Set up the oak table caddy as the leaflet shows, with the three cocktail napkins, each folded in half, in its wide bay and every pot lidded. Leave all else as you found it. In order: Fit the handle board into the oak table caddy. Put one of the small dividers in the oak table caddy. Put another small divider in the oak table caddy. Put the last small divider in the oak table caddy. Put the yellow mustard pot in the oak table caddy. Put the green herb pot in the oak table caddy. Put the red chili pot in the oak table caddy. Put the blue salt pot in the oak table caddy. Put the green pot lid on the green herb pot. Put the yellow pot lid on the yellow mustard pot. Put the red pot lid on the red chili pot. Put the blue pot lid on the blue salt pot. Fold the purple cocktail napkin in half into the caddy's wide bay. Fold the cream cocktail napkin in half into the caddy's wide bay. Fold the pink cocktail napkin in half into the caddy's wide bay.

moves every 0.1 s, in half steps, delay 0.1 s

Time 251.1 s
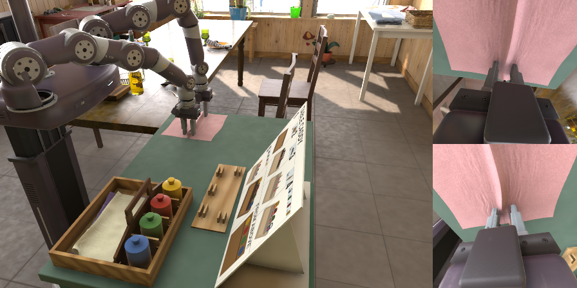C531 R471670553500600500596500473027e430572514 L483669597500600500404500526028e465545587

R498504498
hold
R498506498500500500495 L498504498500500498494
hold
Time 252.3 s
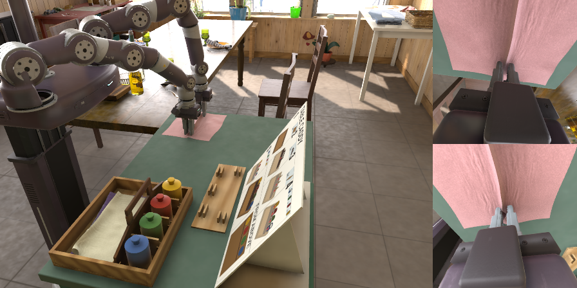C531 R471670553500600500596500473003e430573514 L483669597500600500404500527004e465545587

L498504498500500500495
hold
hold
R498504496
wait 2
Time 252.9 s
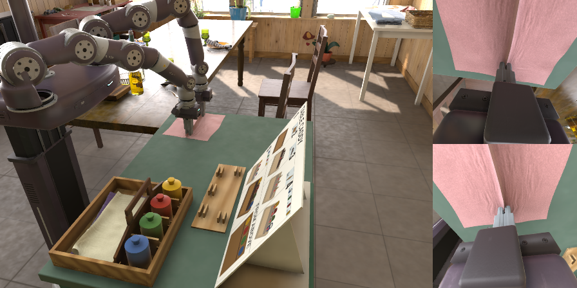C531 R471670553500600501596500473003e430572514 L483669597499600500404499527002e465545587

R498506498
R498506498500500500495
hold
hold
hold
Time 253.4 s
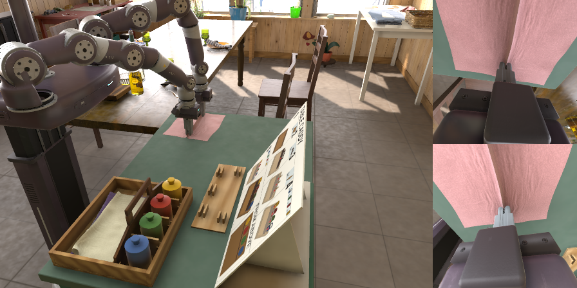C531 R471670553500600500596500473002e430573514 L483669597500600500404500527002e465545587

R498504496
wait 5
R496502498 L498502498
R496498496 L498496498
R496490496 L498488498
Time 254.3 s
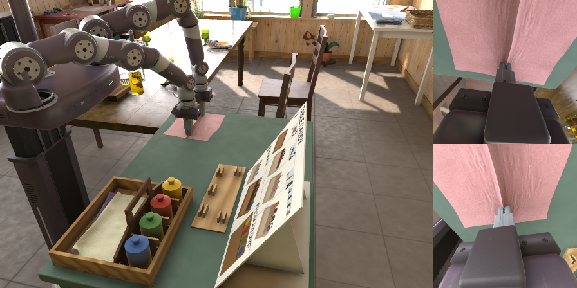C531 R471670553500600501596500473002e430572514 L483669597499600500404499527002e465545587

R498476496 L498476498500500498500
R496466498 L498468498
R496460498 L496462498
R496458496 L498458496
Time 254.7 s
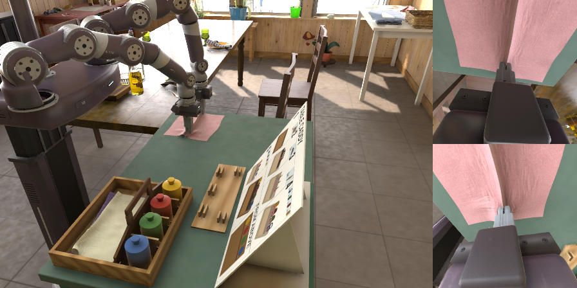C531 R471666553500600501596500473002e430567514 L483665597500600500404500527002e464541587

R498458496 L498456496
R498456494 L496456494
R495456492 L495458492
R493456492 L495458490
